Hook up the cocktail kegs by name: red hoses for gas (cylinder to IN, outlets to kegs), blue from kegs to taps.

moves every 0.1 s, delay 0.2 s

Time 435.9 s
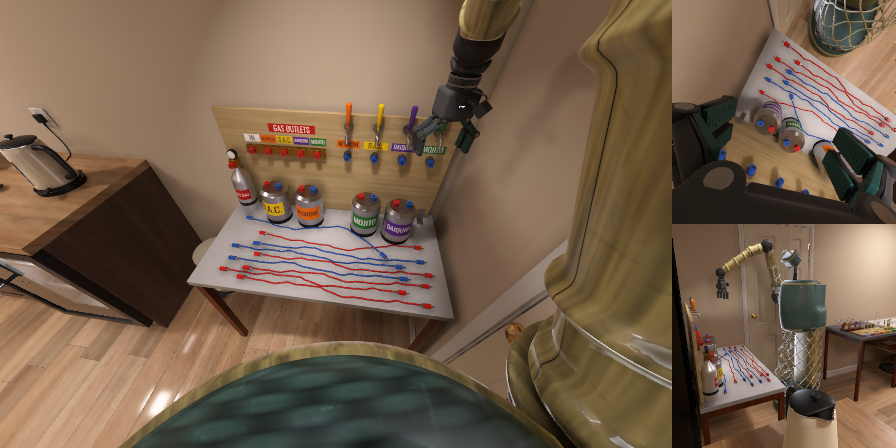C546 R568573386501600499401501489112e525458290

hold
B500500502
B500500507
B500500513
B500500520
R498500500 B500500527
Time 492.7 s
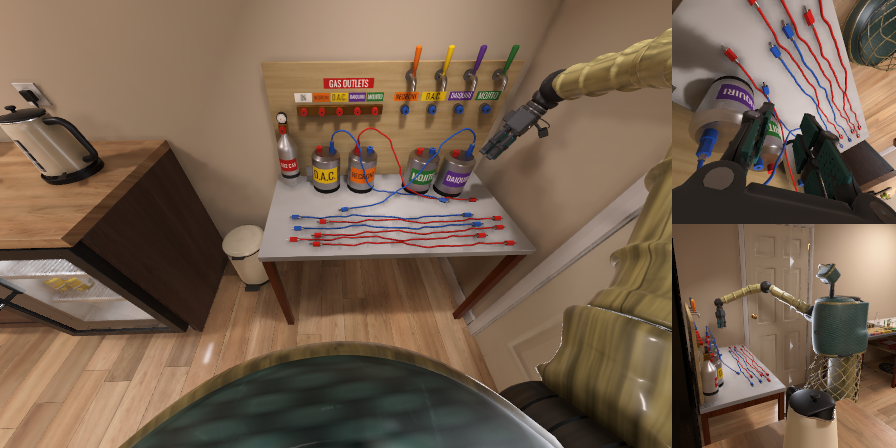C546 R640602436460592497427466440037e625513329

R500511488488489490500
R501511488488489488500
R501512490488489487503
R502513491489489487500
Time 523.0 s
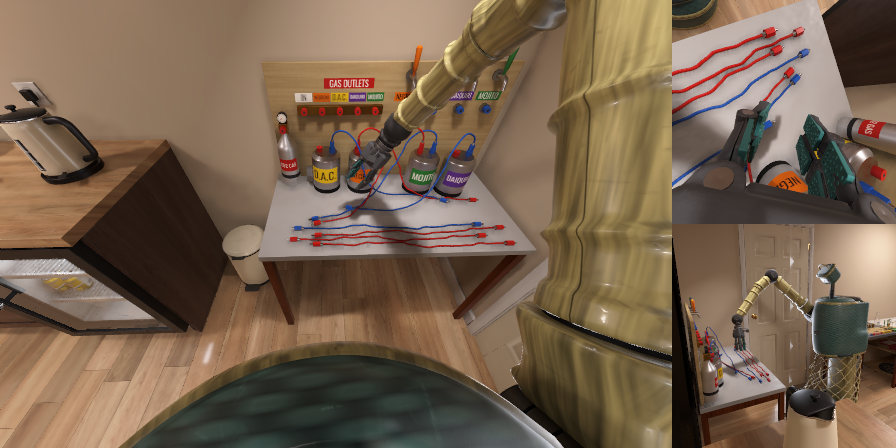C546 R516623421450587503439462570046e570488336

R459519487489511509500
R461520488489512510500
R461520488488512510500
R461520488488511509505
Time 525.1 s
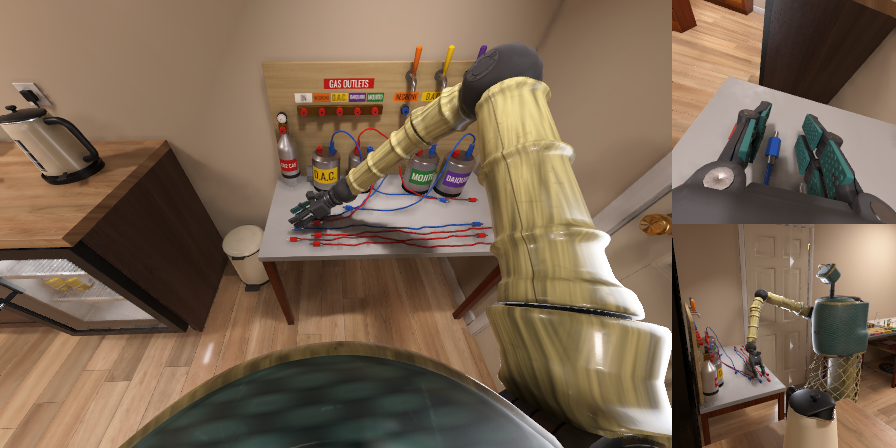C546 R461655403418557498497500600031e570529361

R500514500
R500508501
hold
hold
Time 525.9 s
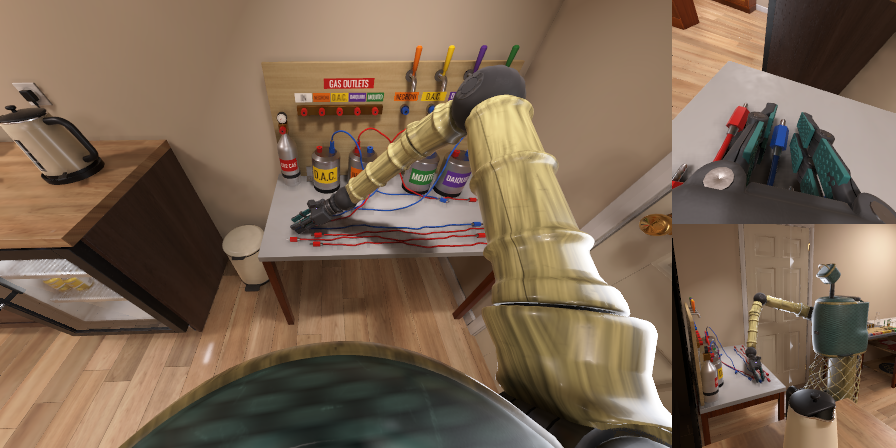C546 R461664403418557496496500600028e570536363

hold
hold
R500493500501499500500
R500481500503497499500
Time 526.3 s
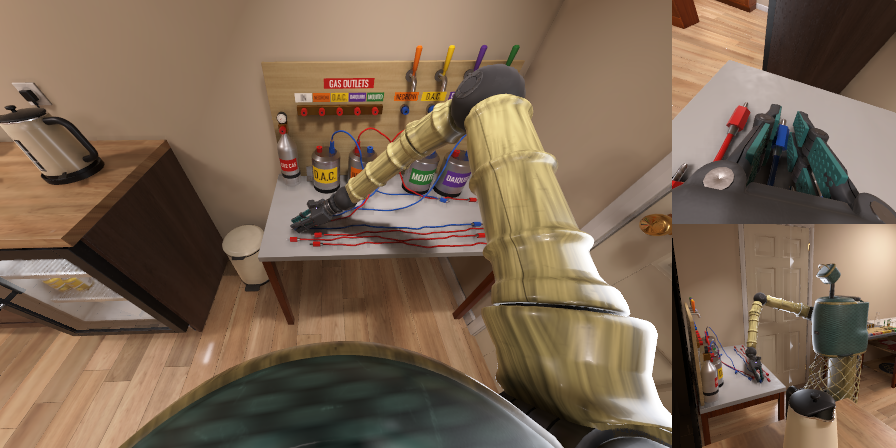C546 R461664403418558496496500600019e569536363

R504470502505495497500
R510463505508492495500
R517464509511489494500
R522470512513487493500e485461483
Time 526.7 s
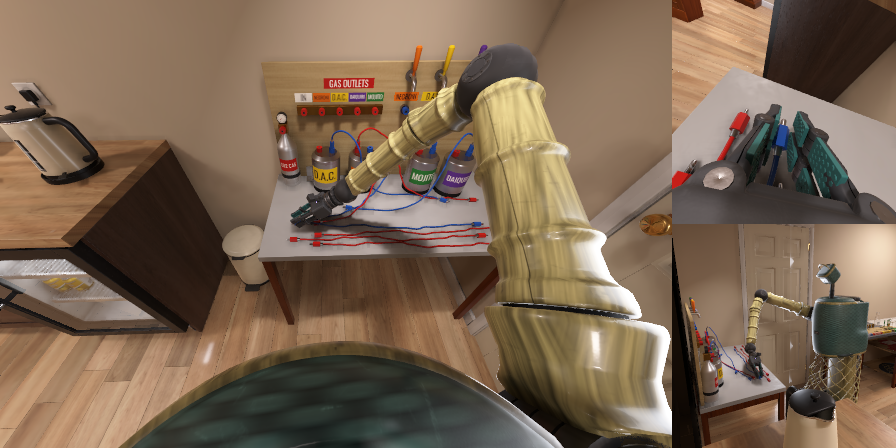C546 R462655404420560495490495599019e568528361

R524476513513487493500
R524477513513487492500
R525477514513487492500
R525476514513487492500
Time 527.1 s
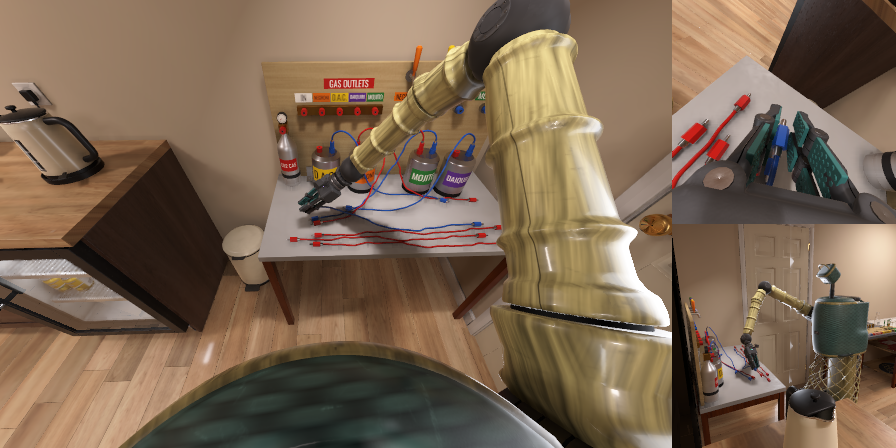C546 R474641409429570493468476592019e563509352

R525476514513488493500
R525476514513488493500
R525477514513487493500
R524477514513487492500
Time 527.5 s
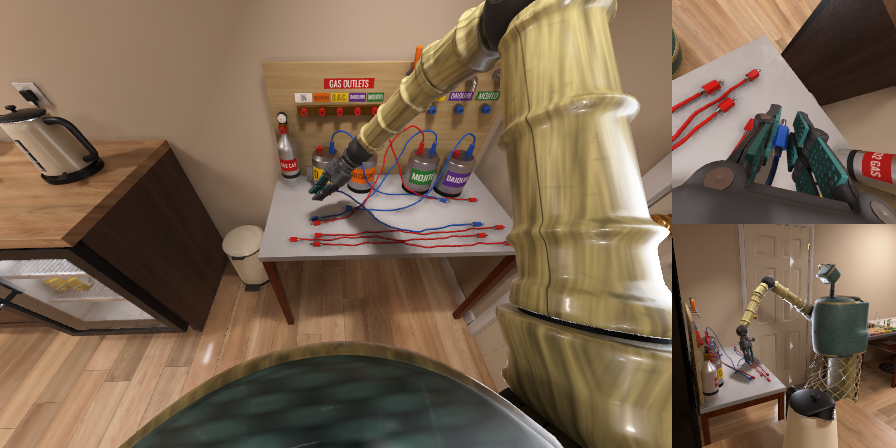C546 R484632415436577495451465580019e562501347

R524476514513488492500
R525476513513488492500
R525476513513488493500
R525477514513488493500
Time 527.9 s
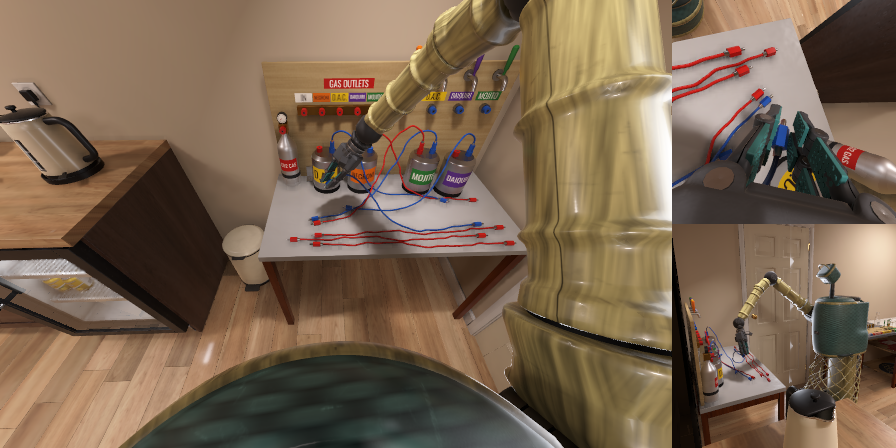C546 R495621421446584500433457561019e561493341

R525477515513487493500
R524478516513487492500
R524480517513488492500
R523482519513488493500
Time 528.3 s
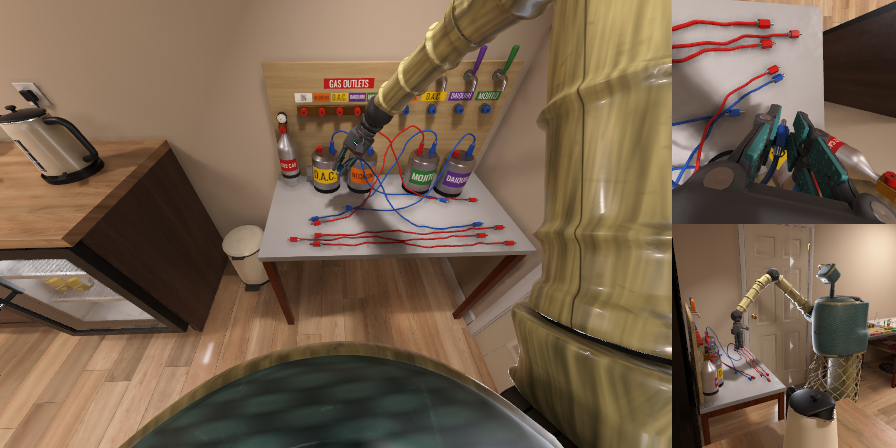C546 R506611428454589507419455538019e564487335

R522485520513488493500
R521488522513488493500
R521490525513488492500
R521492527513488492500
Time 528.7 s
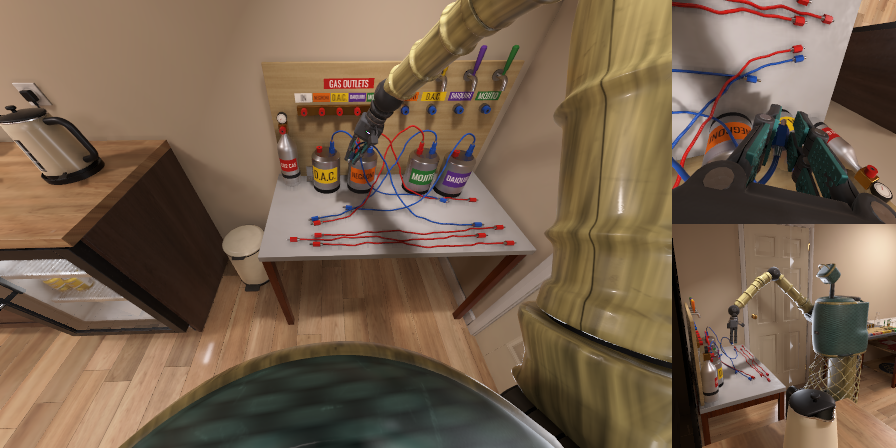C546 R516604436461591516410459513019e566484332

R520495528513488493500
R520497530513488493500
R519499531513488493500
R518499532514488493500
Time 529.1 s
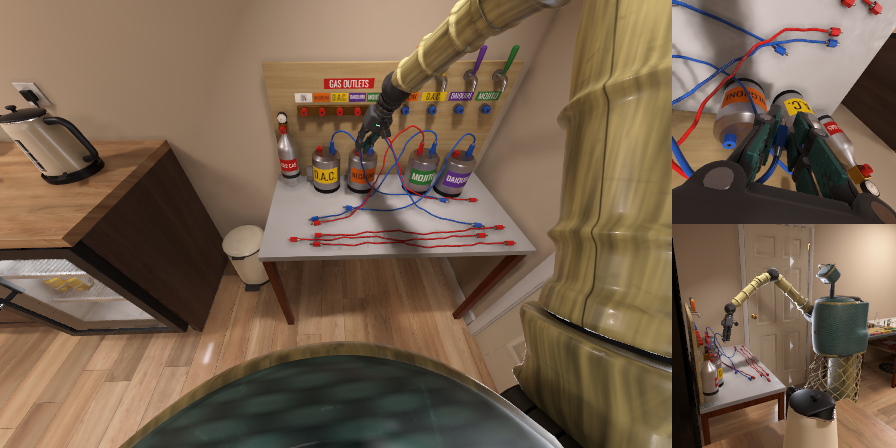C546 R525601448467591527406469489019e570486333

R518500532514488493500
R518500532514488493500
R518502532513488493500
R517504530513489493500
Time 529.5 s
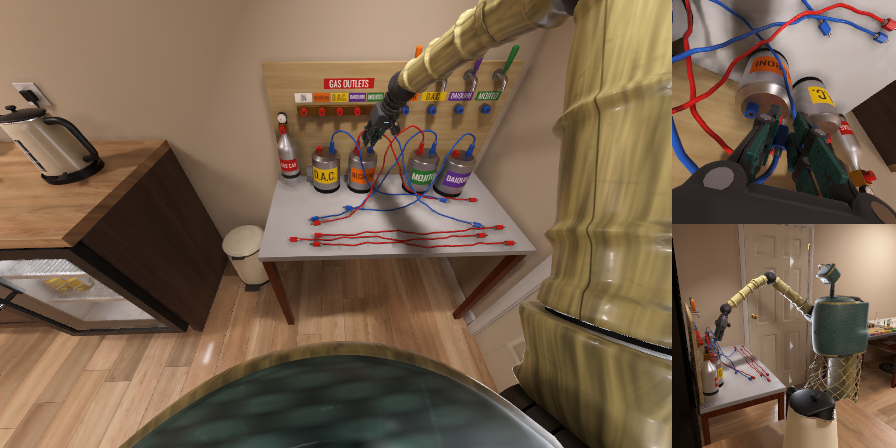C546 R533601463470587539407483466019e575492338

R513509523511491495500
R507516513507494497500
R503516505504497498500
R500508501
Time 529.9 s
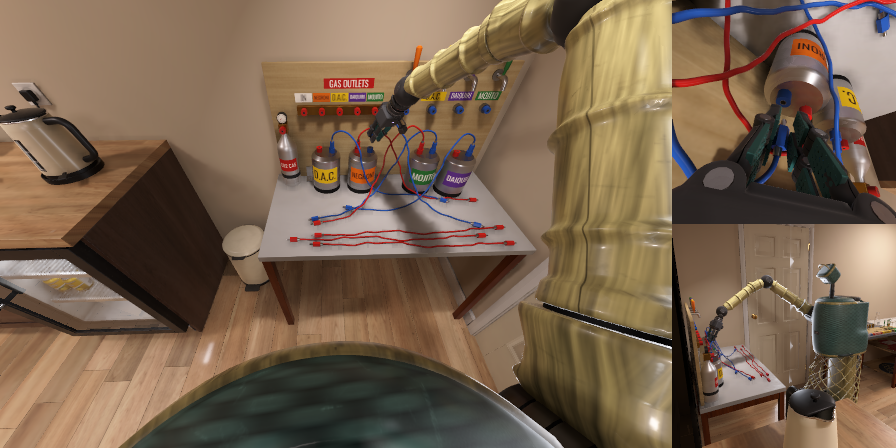C546 R539604474471583548413498450019e582500343

hold
hold
hold
hold
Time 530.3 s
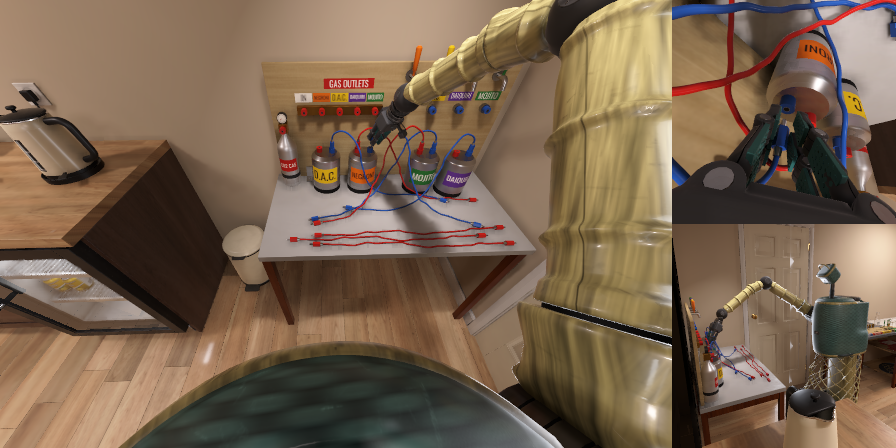C546 R540607475471582549414500449019e583503344

hold
hold
R499505499
R499511500499500499500
R500512500
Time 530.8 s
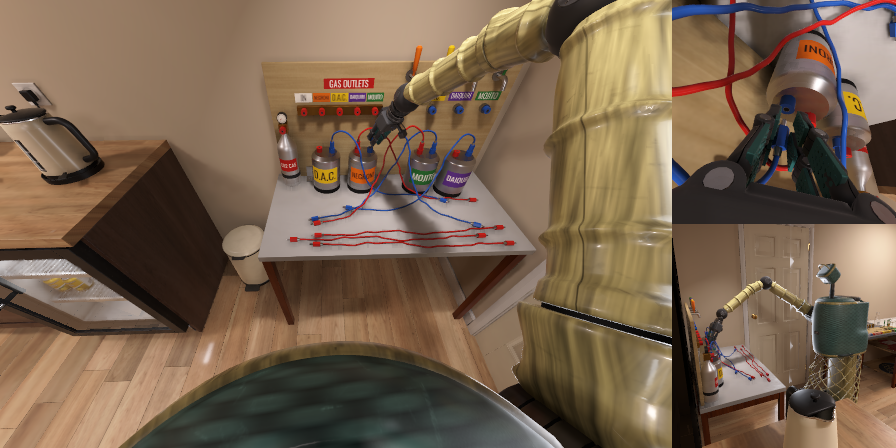C546 R539608475471582549414500449019e583503345

R500508500500500499500
R500505499
R499505499
R499508500499500500500
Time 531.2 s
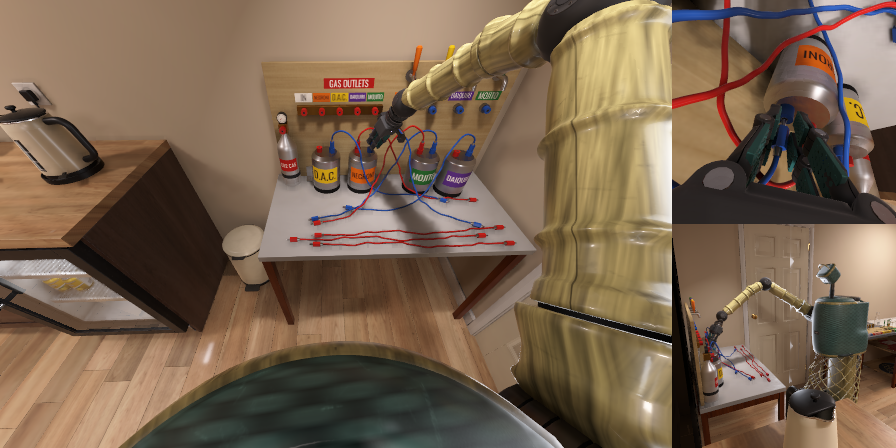C546 R539612475472583549414501449019e582504346

R500510499
R500508499
hold
hold
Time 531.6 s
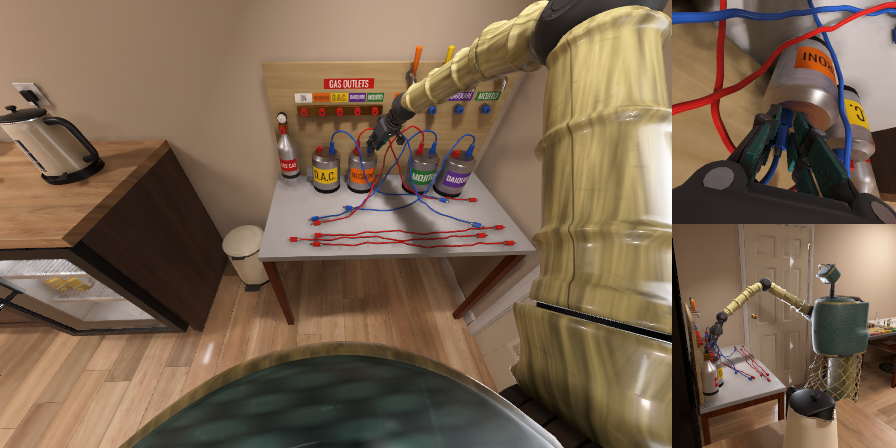C546 R539615475472582549414501449019e582506347

R500511498497499499500
R501517498
R501521497496500499500
R501522497
R501521497495499498500
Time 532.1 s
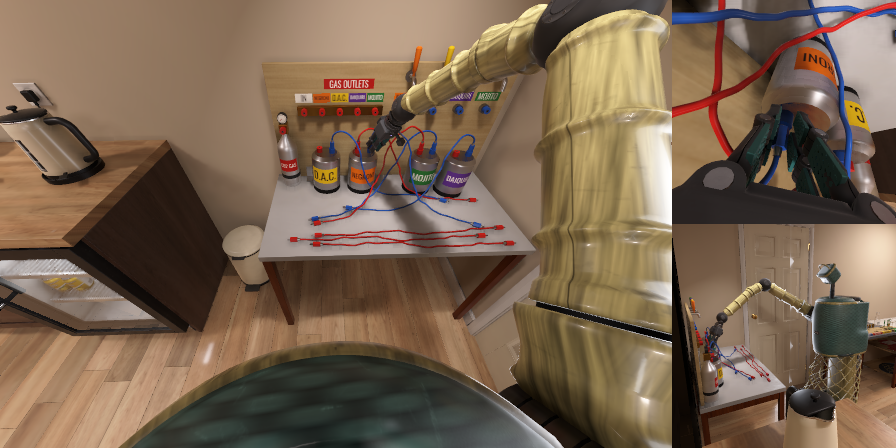C546 R540616475471582549414501448019e583507348

hold
R500515498496500499500
R500509498497500499500
R500504499498500499500
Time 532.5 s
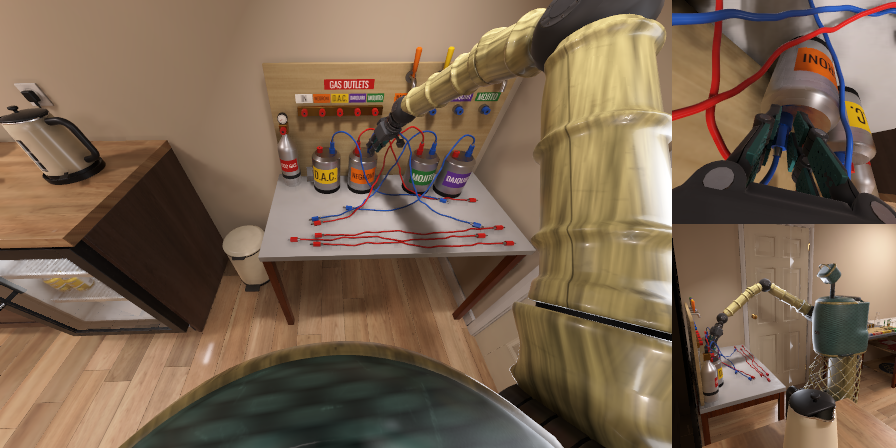C546 R540616476471582549414501448019e583507348

R500500500499500499500
hold
R500499500
hold
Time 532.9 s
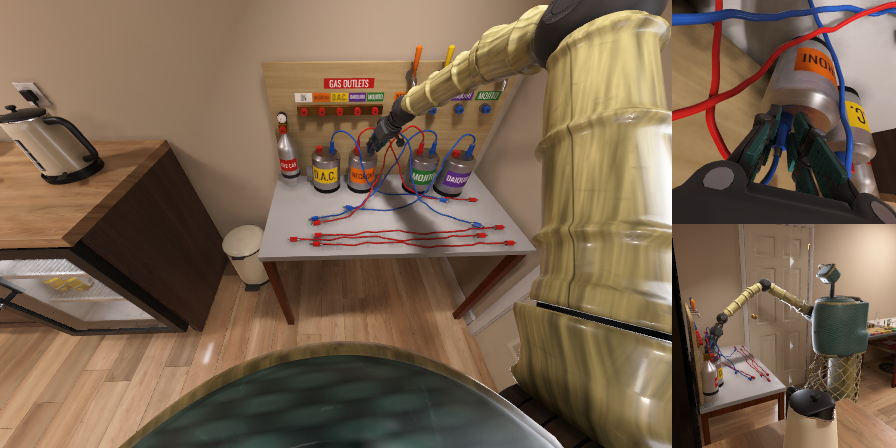C546 R539616475471582549414501448019e583507347

hold
R500500500500500500515
hold
hold
hold
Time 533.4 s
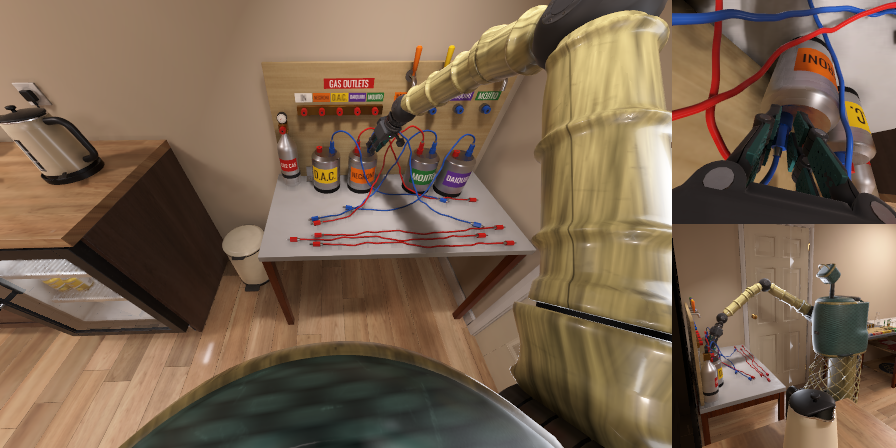C546 R539616475471582549414501448031e583507347

R501494496
R505486490
R513480481499499498500
R521479472496498494500
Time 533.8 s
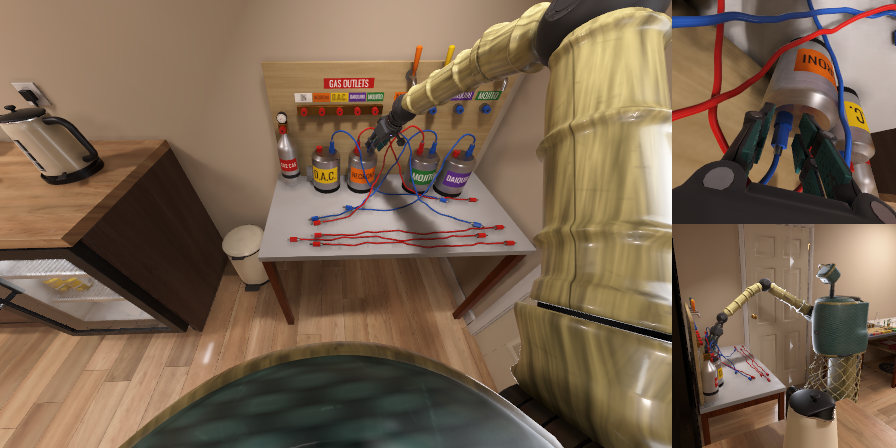C546 R541614473471582549414501448034e584504345

R529482466494496491500
R535487463492494488500
R538491462491493487500
R539493462490493486500
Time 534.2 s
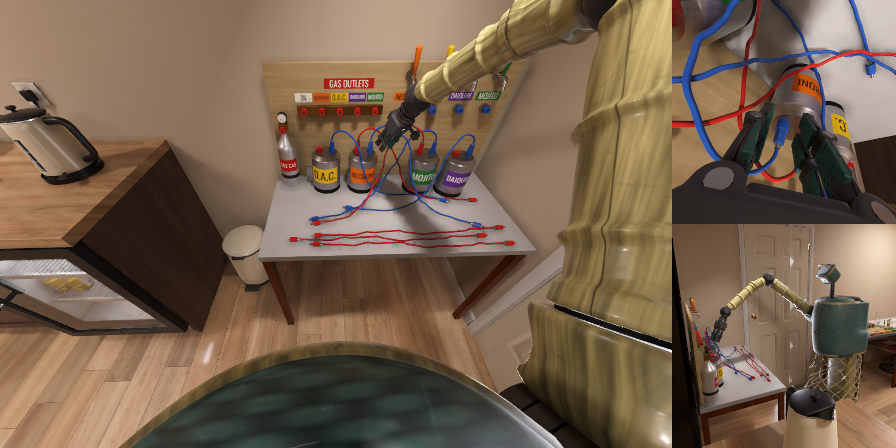C546 R553606460479589541418507443034e586492335

R540496463489493486500
R542500465489492485500
R544505468489492485503
R545510471489493485500
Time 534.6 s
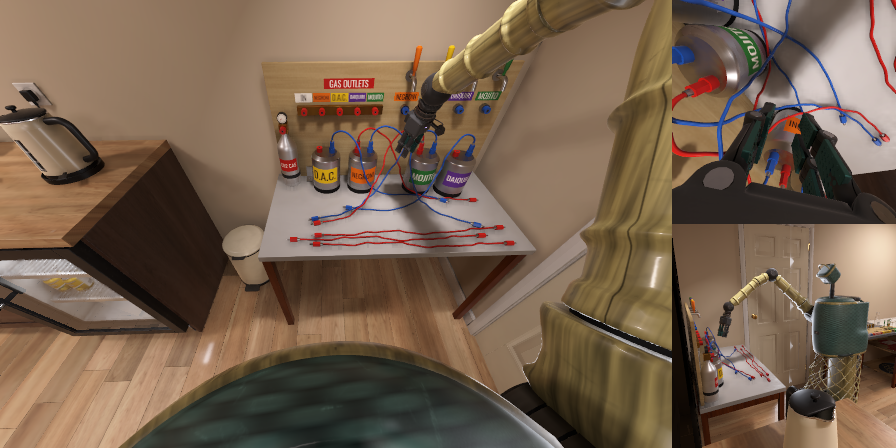C546 R571604444495596526427514433034e586484328

R545515473490493485500
R546518476490493484500
R546522479490493485505
R546525481490493485500
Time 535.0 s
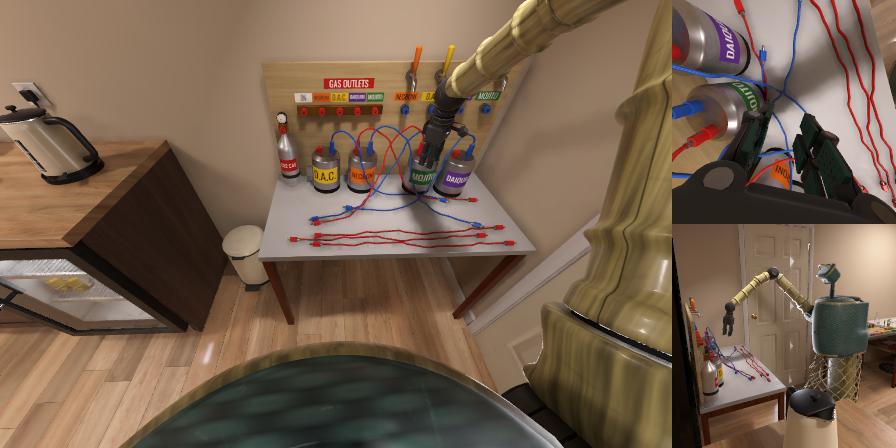C546 R588609433511598514437518424037e584482327

R547527482490493485500
R547527483490493485503
R545526484490493486506
R545527484491493486500
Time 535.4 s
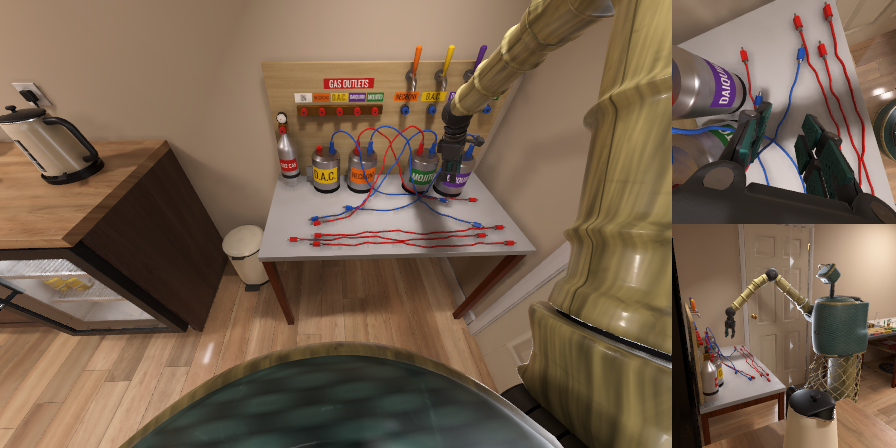C546 R608619425531595502450518416045e579486331

R547528484491493485500
R546527484491493485500
R545526484491493485505
R546527484490492485500
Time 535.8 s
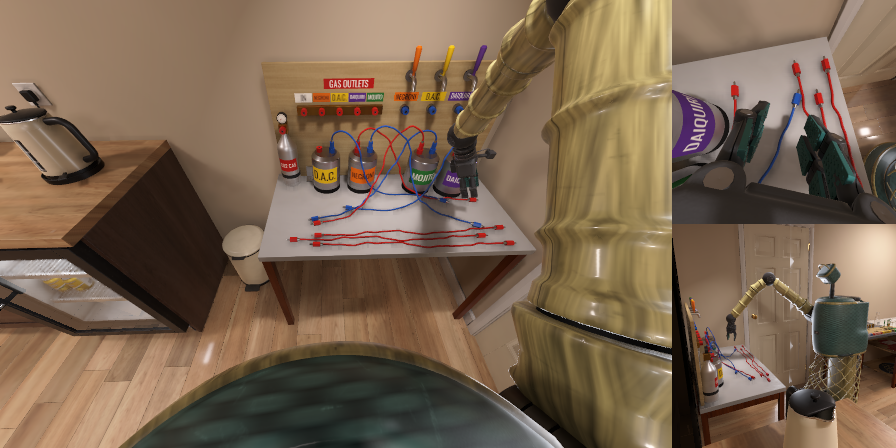C546 R631632417552585493464515408048e573497342

R546527484490492486503
R546528484491493486500
R543526485492493486500
R539523486492493487500
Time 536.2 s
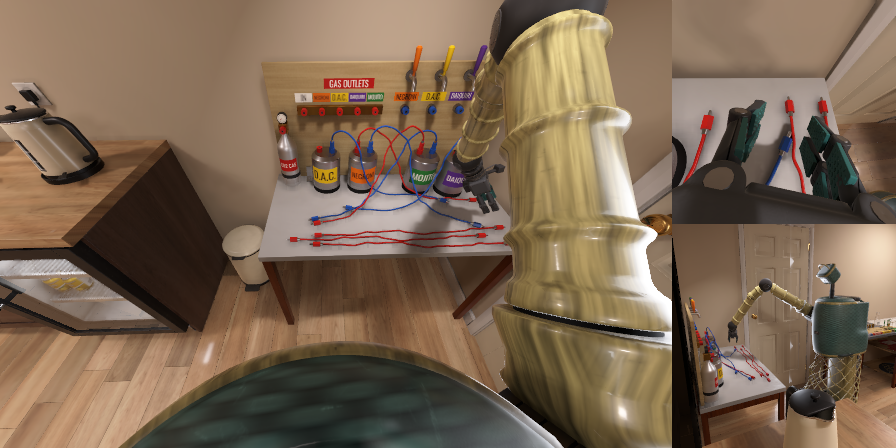C546 R651643410569572488476507403056e567511353

R532519488493495489503
R523514492496496492500
R513508495498497495500
R504502498499499498500
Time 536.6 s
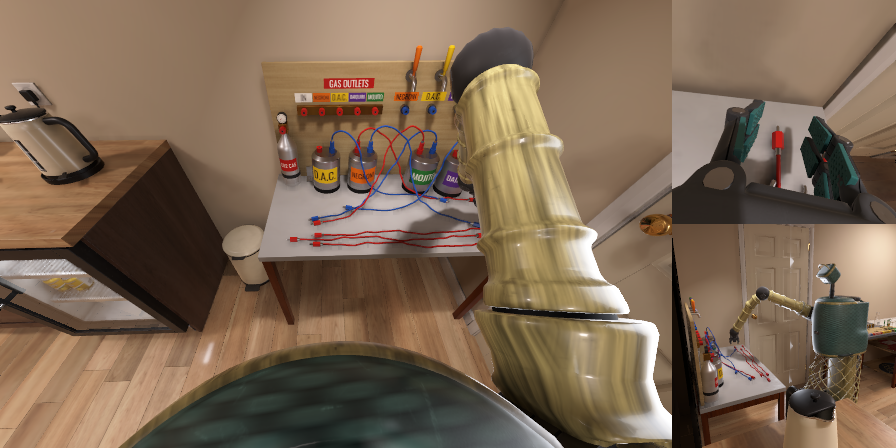C546 R665652405580559488484501401059e561526360

hold
hold
hold
hold
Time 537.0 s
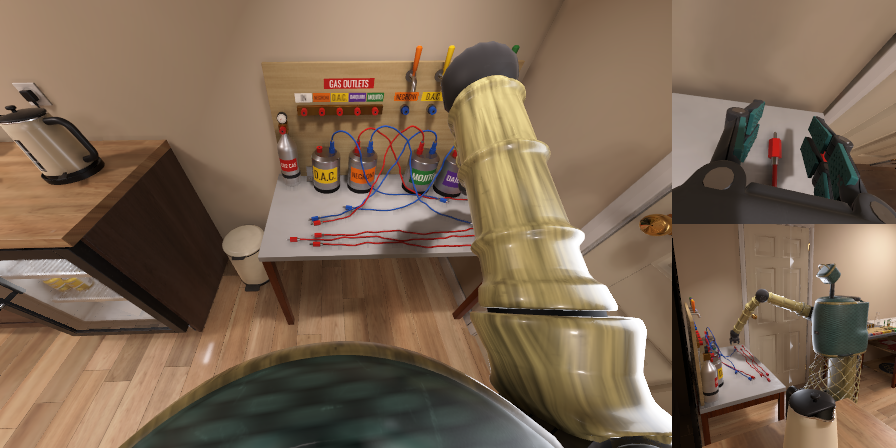C546 R667652405581558488485500401059e561528361

R500508499500500499474
R500516499
R499519500
R499516500
R499513499
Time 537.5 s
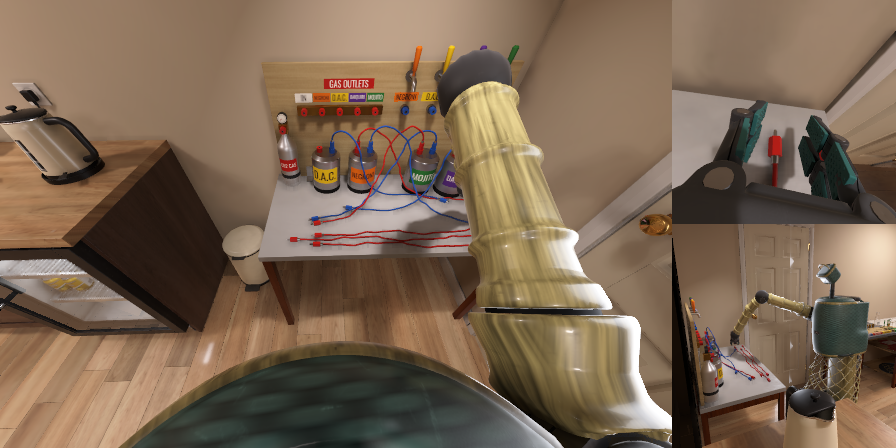C546 R667657405581557488485500401033e560533363

R499511499
R500507500
R500502500
R500500499500500500466
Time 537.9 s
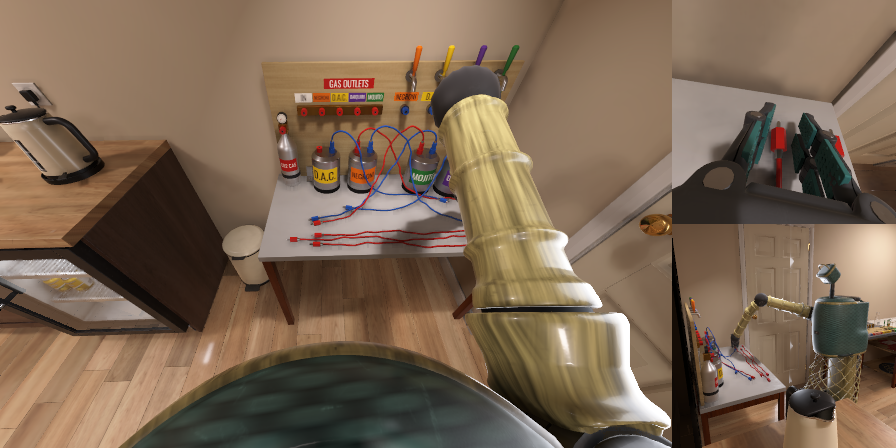C546 R666662405581557488485500401033e560537364

hold
R500500500
hold
R500498500
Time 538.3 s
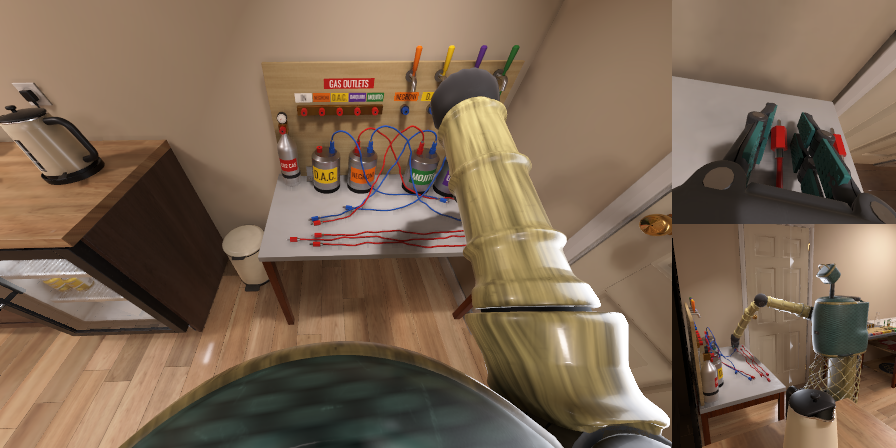C546 R667663405581557488485500401020e560537364

R500488500502501502500
R499477501504503503500
R496466504506506506500e520459483
R492462508508508508500e528453478
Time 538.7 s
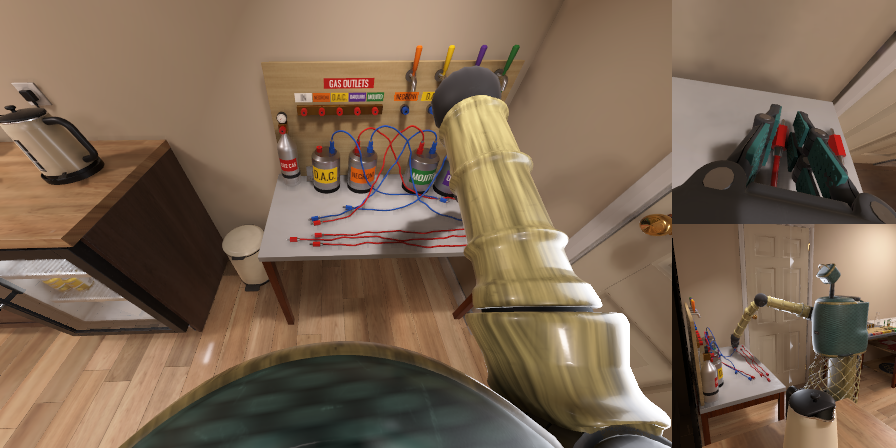C546 R667661405580558488485501401019e560535363

R490466512510509510500
R488471514511510511500
R487474515511511511500
R487475516512511511500
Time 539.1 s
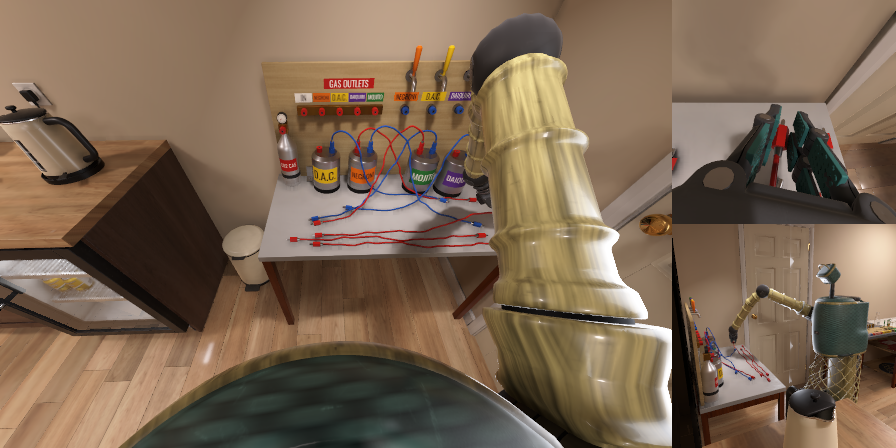C546 R664647408572568487474510404019e570517356

R487475516512510511500
R487475516511510511500
R487475516511510511500
R487475516511510511500
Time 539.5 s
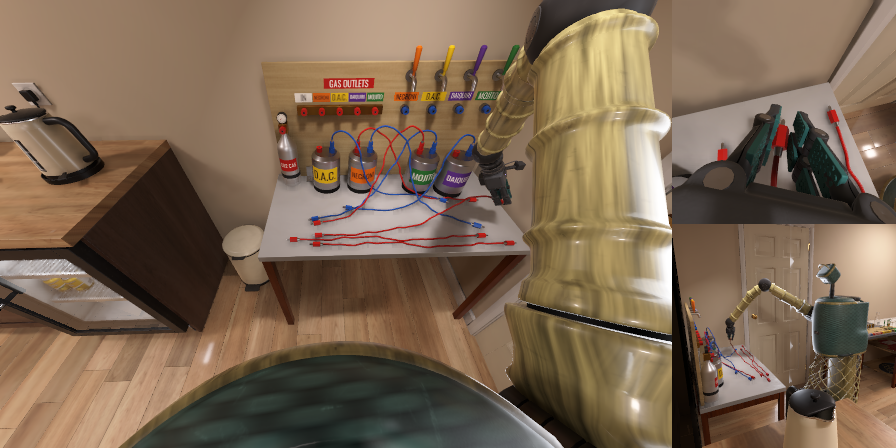C546 R657634416556582491454521414019e584503344

R486475515511510511500
R486474516512511511500
R487474516512511511500
R487475516511510511500
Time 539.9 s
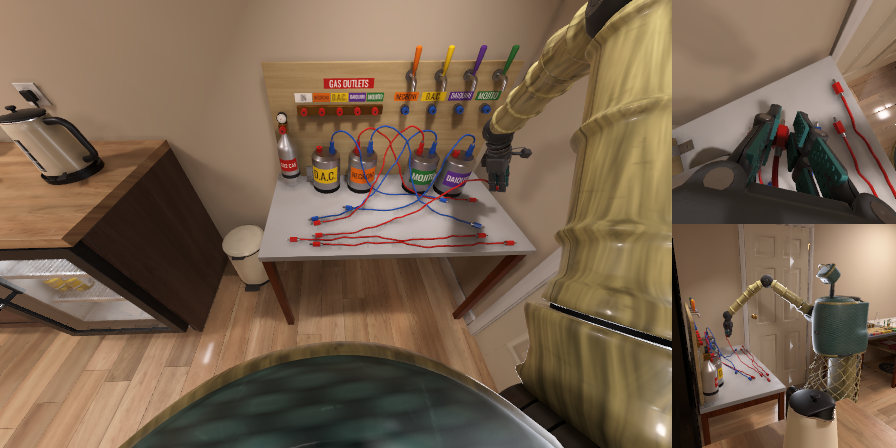C546 R652625422543590496440526424019e591498338

R487475516511510511500
R487476516511510511500
R487477517512510511500
R487479518512510511500
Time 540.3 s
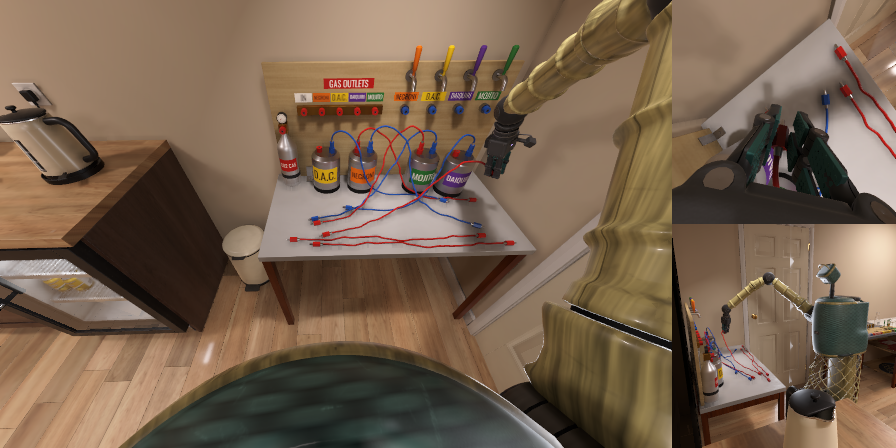C546 R646613430527596508423526442019e600492329

R488481520512510511500
R488485521511510511500
R488487523511510511500
R489489525512510511500
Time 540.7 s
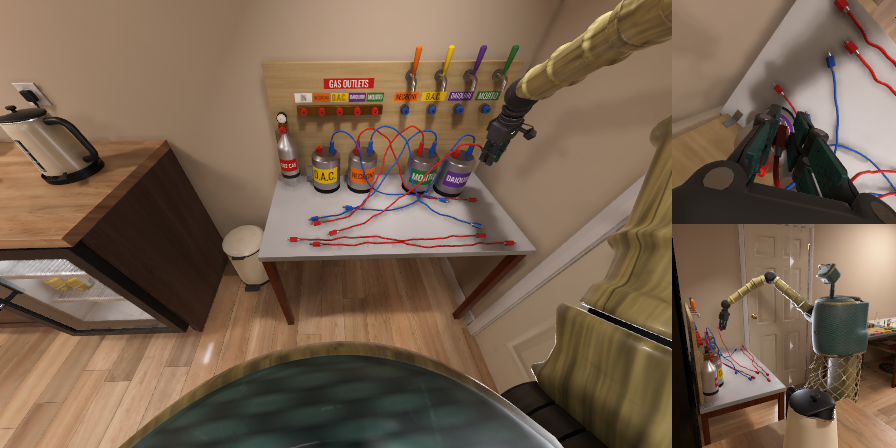C546 R640605439513597522412521459019e606491324

R490493526512510511500
R489496528512510511500
R490499530512510511500
R490500530512510510500
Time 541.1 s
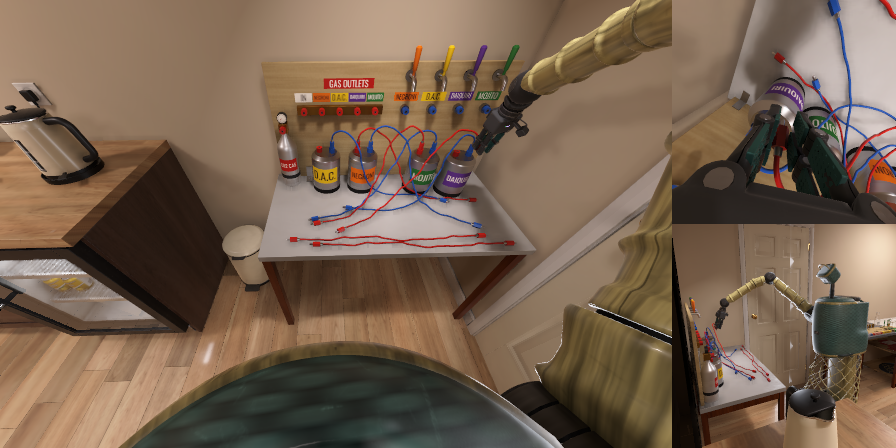C546 R635601450502593537404511476019e611494324

R491504528511510510500
R492506525510509509500
R494514516508506507500
R497518507505504504500
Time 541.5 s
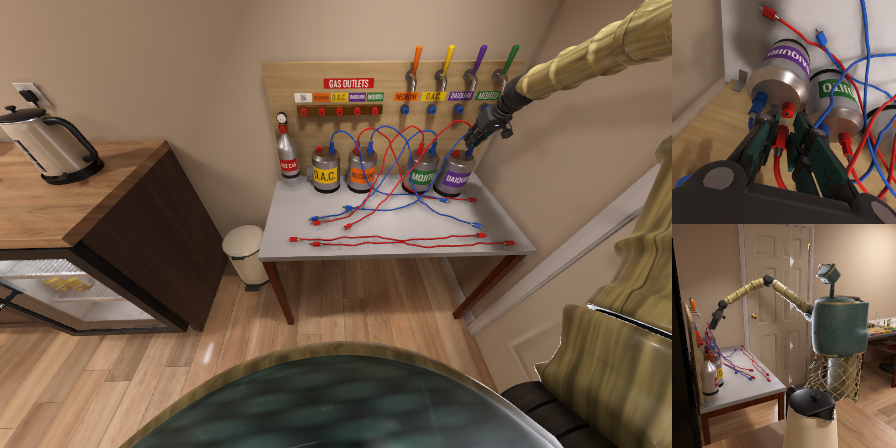C546 R632602461496587550401501490019e614499326

R499513502503502502500
hold
hold
hold
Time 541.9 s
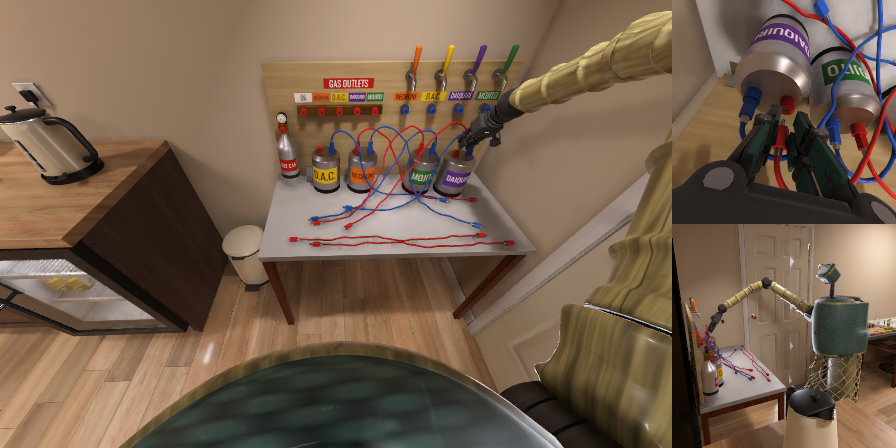C546 R630608466493582557400494497019e617504328

hold
hold
R497505500501500498500
R495510501501500496500
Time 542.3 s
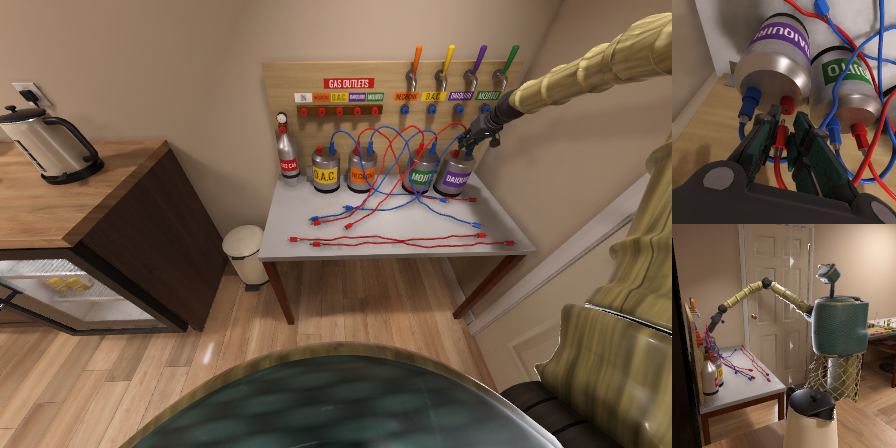C546 R630608466493582557400494497019e618504328

R496510502
R498507501
R500506499
R500507499
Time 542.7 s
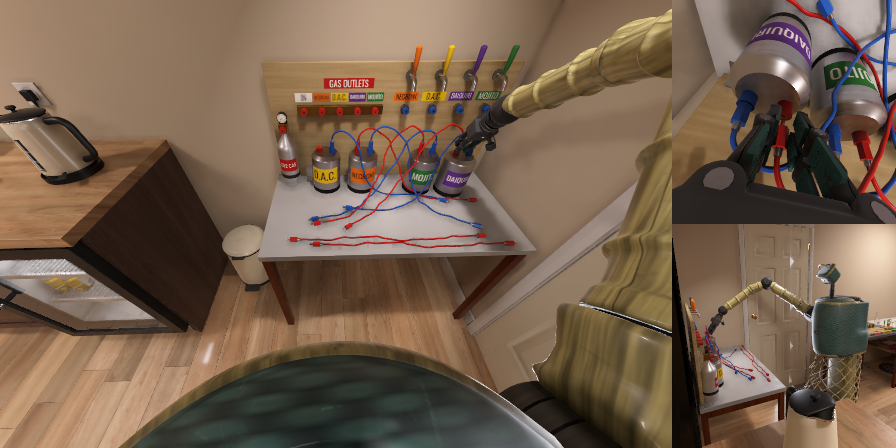C546 R629611466496581558400497496019e615504330

R499509499
R499509500499500500500
R499509500
hold
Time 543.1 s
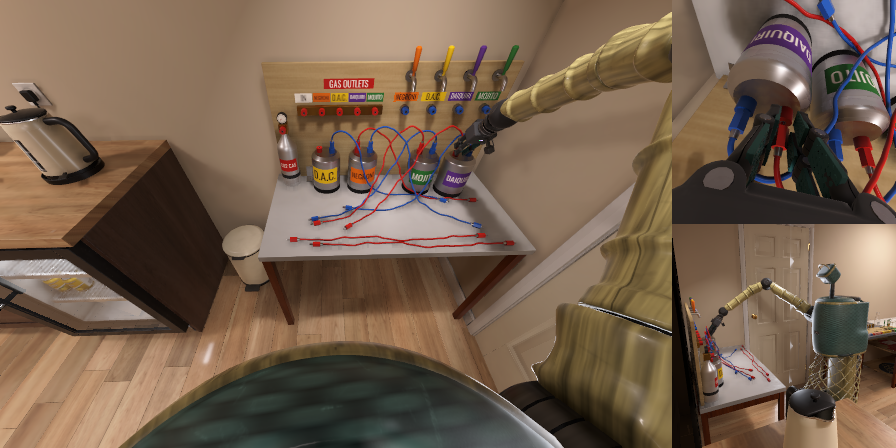C546 R629614467496581558400498497019e616506331

hold
R498512499497499500500
R498520498496499500500
R498526497495499501500
R498527496
